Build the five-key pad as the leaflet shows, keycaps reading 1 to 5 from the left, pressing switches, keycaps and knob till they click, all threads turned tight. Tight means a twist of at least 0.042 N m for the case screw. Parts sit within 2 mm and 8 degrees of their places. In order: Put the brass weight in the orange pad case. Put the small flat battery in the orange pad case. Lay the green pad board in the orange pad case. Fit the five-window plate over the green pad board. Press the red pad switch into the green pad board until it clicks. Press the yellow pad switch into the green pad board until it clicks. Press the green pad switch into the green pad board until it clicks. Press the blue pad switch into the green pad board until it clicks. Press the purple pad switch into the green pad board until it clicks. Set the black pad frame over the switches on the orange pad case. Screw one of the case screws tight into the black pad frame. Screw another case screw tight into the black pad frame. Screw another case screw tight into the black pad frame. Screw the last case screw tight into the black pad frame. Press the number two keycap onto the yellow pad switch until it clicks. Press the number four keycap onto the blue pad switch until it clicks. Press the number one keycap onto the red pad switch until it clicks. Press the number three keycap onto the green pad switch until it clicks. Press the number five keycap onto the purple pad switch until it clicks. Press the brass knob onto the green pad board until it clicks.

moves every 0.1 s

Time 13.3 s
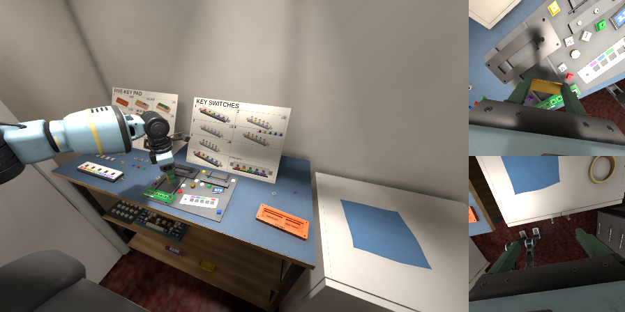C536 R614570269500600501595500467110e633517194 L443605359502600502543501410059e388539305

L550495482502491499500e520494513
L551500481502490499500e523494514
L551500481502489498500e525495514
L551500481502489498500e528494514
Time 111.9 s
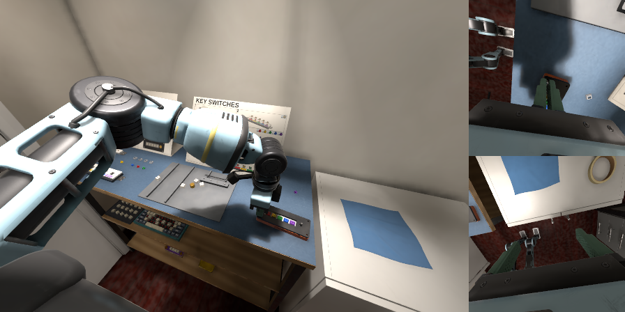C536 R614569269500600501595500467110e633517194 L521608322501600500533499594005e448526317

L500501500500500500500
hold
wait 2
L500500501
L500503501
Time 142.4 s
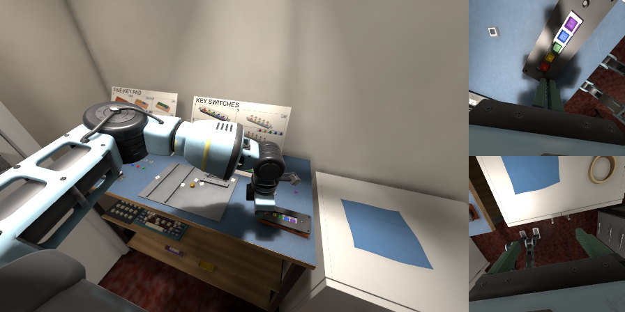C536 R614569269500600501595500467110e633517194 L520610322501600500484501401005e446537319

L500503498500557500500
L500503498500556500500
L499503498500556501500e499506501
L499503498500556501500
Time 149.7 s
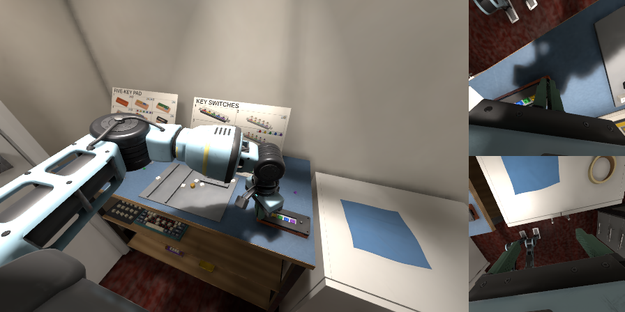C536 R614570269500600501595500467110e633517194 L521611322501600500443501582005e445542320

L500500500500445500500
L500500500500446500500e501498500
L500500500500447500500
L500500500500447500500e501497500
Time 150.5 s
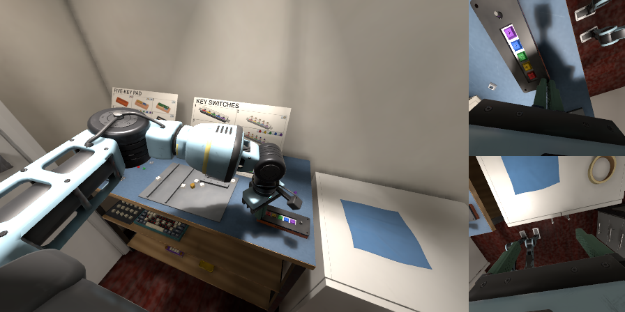C536 R614569269500600501595500467110e633517194 L521611321501600500423501436005e446539320

L500500500500446500500
L500500500500445500500e501495499
L500500500500446500500
L500500500500446500500
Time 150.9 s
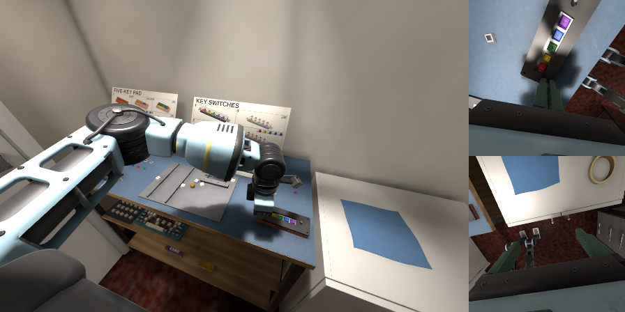C536 R614569269500600501595500467110e633517194 L521611322501600500496500400005e446538320

L500500500500446500500e501497500
L500500500500446500500
L500501500500446499500e500493499
L500501500500446499500
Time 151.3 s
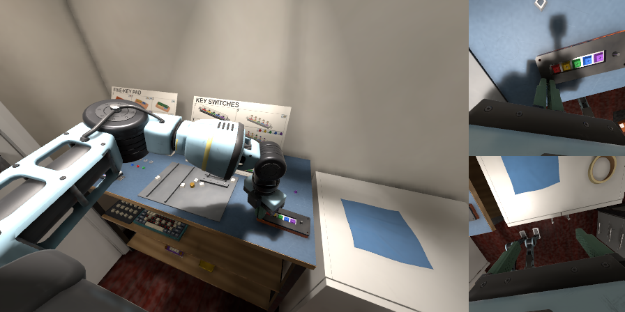C536 R614569269500600501595500467110e633517194 L521610321501600500570499429005e446535319

L500501500500446500500
L500501500500446500500e502495499
L500501500499446500500
L500501500499446500500
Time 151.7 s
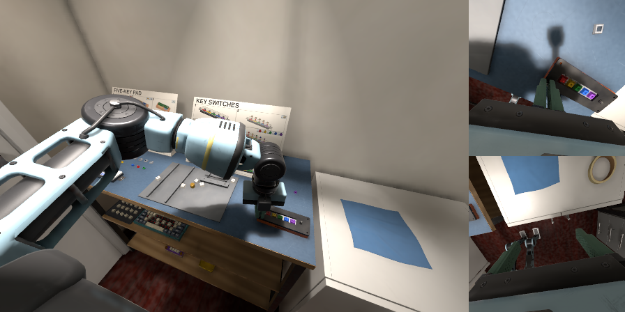C536 R614569269500600501595500467110e633517194 L521611322501600500600499503005e447534319

L500501500500445500500e501495499
L500501500500446500500
L499501500500445500500e503491498
L499501500500446500500
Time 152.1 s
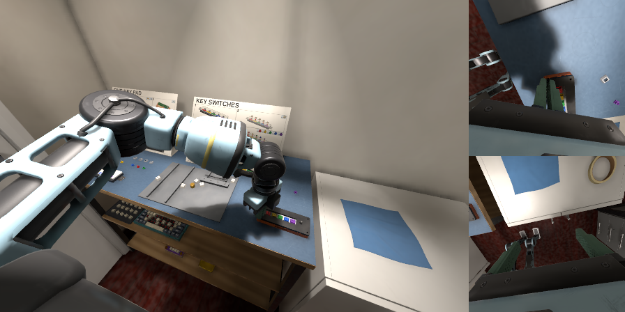C536 R614569269500600501595500467110e633517194 L521611322501600500565499576005e448531318

L499501500500458500500
L500501500500480500500
hold
hold
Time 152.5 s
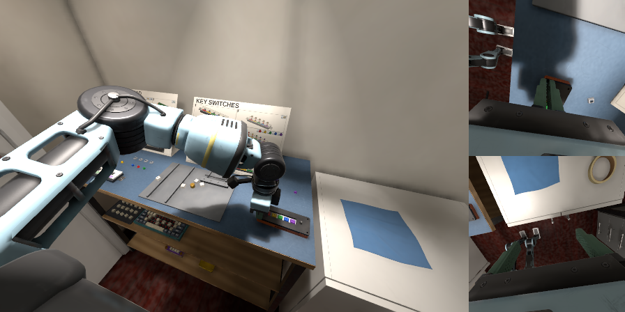C536 R614569269500600501595500467110e633517194 L521611322501600500531499595005e448530318

hold
L499501500500501500510
L499501500500501500505
hold
L501500500500500500500
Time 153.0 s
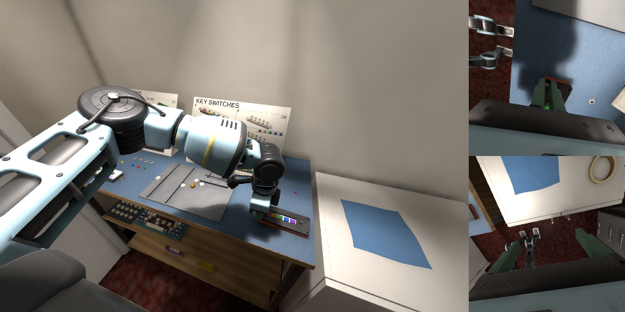C536 R614569269500600501595500467110e633517194 L521611321501600500532500595009e448530318

hold
hold
L500499500
L500498500
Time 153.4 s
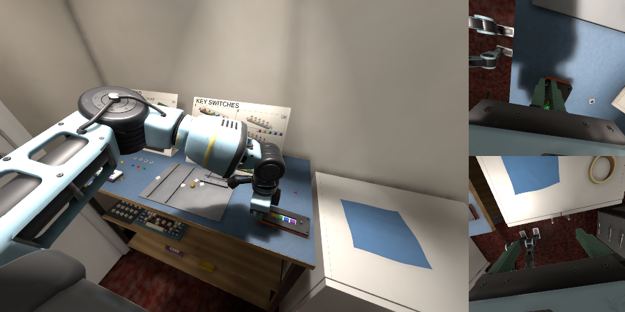C536 R614569269500600501595500467110e633517194 L521611321501600500531500595009e448530318

L500496501
L500495500
L503496500500502500500
L509498501500505500500
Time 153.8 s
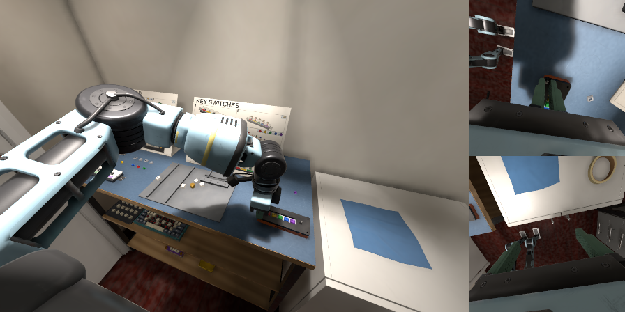C536 R614569269500600501595500467110e633517194 L521609322501600500533499595009e448529318

L511500502500509500500
L508500501500514501500
L505500501500517500500
L503500500500517500500e502501500
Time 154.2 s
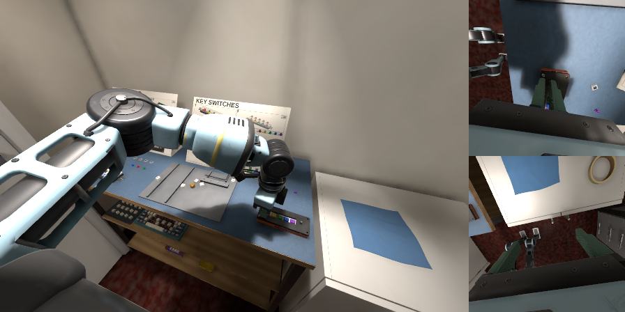C536 R614569269500600501595500467110e633517194 L525609322501600500551500586009e451531318

L502500500500517500500
L503500500500518500500
L504499501500518500500
L503501501500517500500
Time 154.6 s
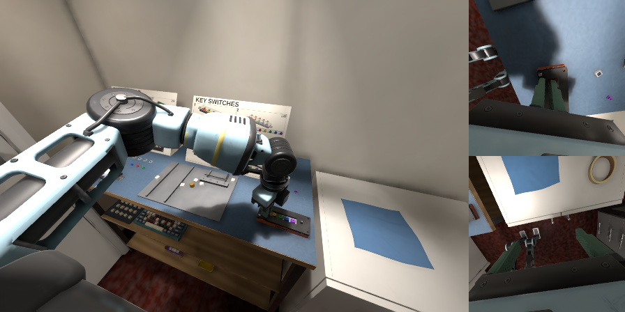C536 R614568269500600501595500467110e633516194 L526608322501600500572500570009e452531317

L503500501500517500500e503499499
L502500500500518500500
L503500500500518500500
L502501500500517500500
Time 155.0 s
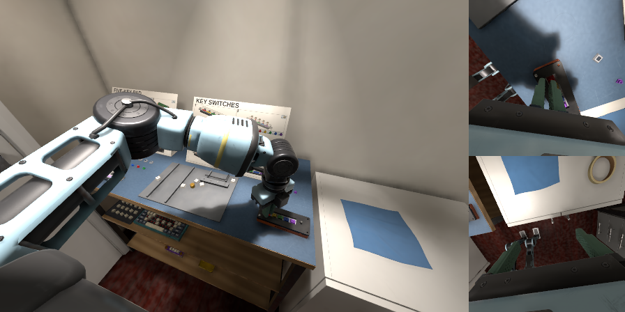C536 R614569269500600501595500467110e633517194 L527609322501600500588499548009e454533318

L503499501500517500500
L502500501500518500500
L503500500500518500500
L503500500500517500500
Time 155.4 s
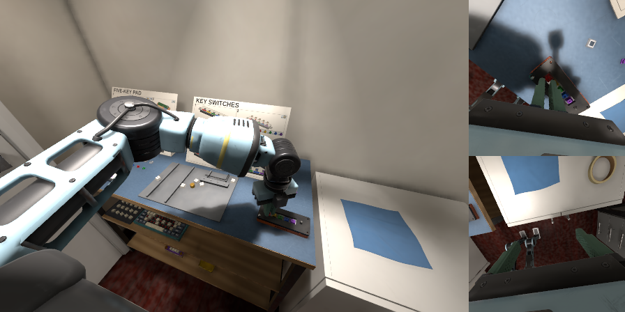C536 R614569269500600501595500467110e633517194 L528609322501600500598499522009e454534318

L503500500500517500500e504499499
L503500500500517500500
L503500500500517500500
L503501500500518500500
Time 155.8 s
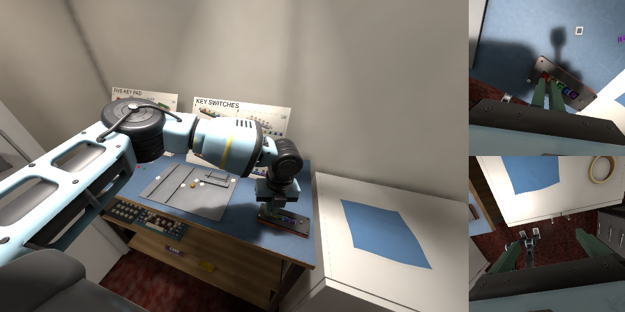C536 R614569269500600501595500467110e633517194 L530609323501600500600499496009e455535318

L503500501500518500500
L503500501500517500500
L505500501500515500500
L507500501500513500500
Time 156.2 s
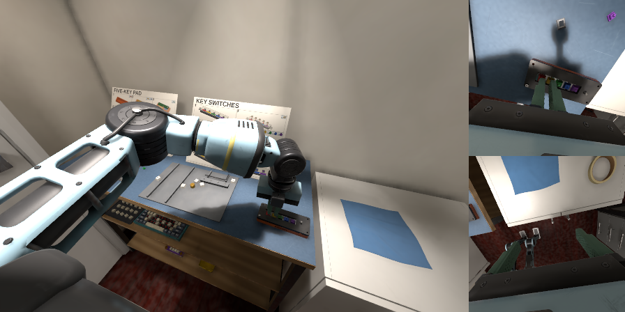C536 R614569269500600501595500467110e633517194 L532609323501600500595499470009e457537317

L506500501500509500500
L503500500
L501500500
hold
hold
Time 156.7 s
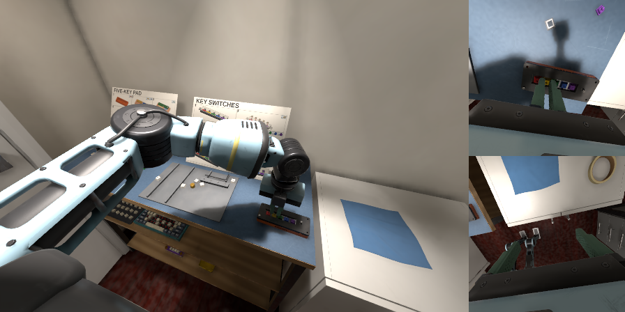C536 R614569269500600501595500467110e633517194 L533609323501600500593499462009e458537317

L500500499
L499500498
L499503499
L500505500
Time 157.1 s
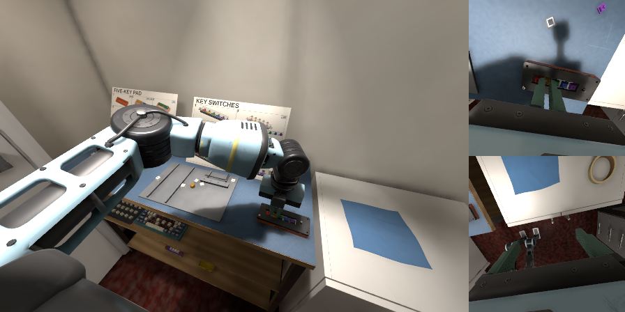C536 R614569269500600501595500467110e633517194 L533610323501600500593499462009e458538317

L500506500
L500505500
Le500499500
hold
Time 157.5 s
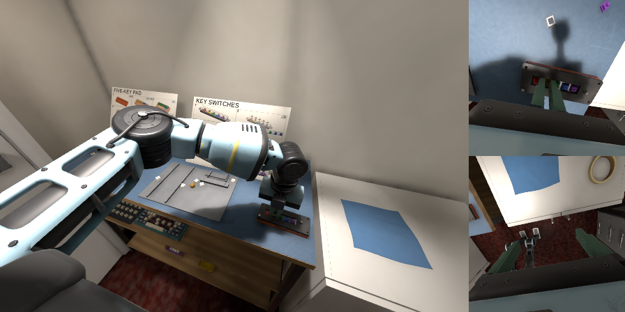C536 R614569269500600501595500467110e633516194 L533611323501600500593499463009e458538317

hold
hold
L500500500500500500491
L500499500
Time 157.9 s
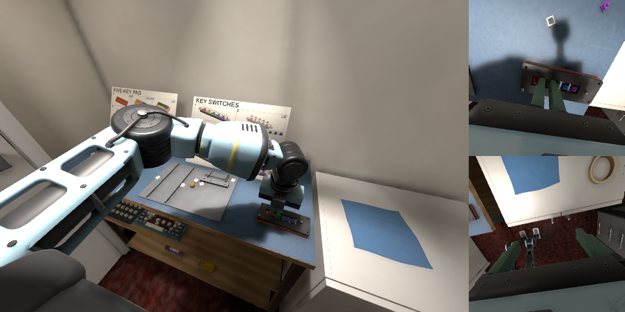C536 R614569269500600501595500467110e633517194 L533611322501600500593499462009e458538317

hold
hold
hold
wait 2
L500500501
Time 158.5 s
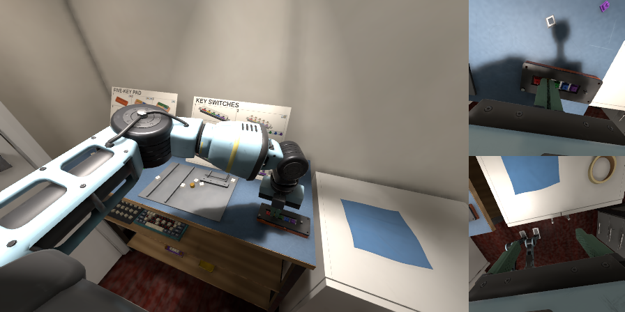C536 R614569269500600501595500467110e633517194 L533611322501600500593499462003e458538317

hold
L499500501
L499501501
hold
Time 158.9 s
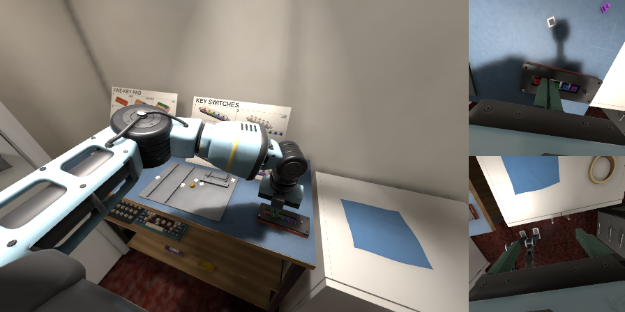C536 R614569269500600501595500467110e633517194 L533611323501600500593499463003e458538317

L500501500
L500502500
hold
hold
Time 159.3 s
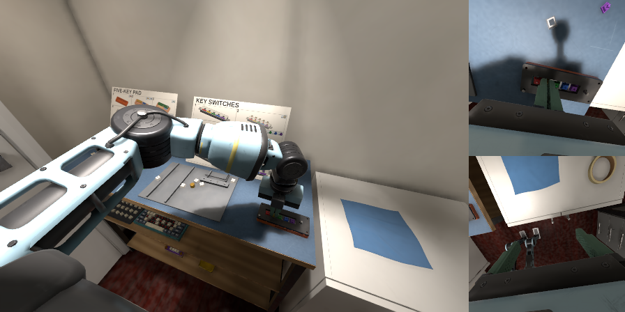C536 R614569269500600501595500467110e633517194 L533611323501600500593499462003e458538317

L500501500500500500510
L500501500500500500509
hold
hold
L500499500
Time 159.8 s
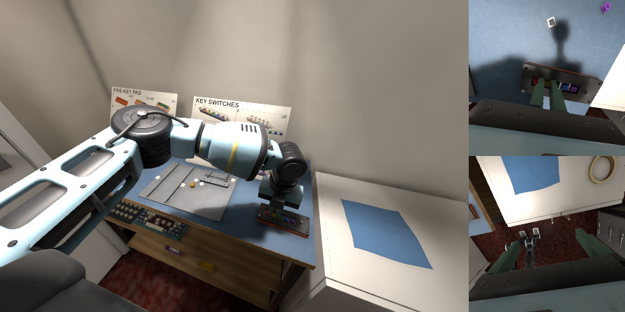C536 R614569269500600501595500467110e633517194 L533611323501600500593499462012e458538317

L500497500
L500495500
L499495500
L492496499
